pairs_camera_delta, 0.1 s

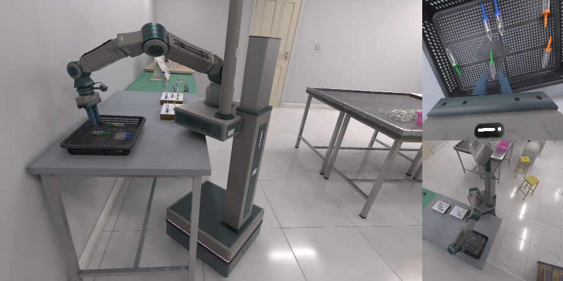R -526 -90 1025, 9 91 41, -6 41 -91, 26. Base. Camera 465, 8 -90 -43

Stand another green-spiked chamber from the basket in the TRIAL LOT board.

position x=+0 y=+4 z=+2 | base forward=+0 left=+0 turn_left=+0.0
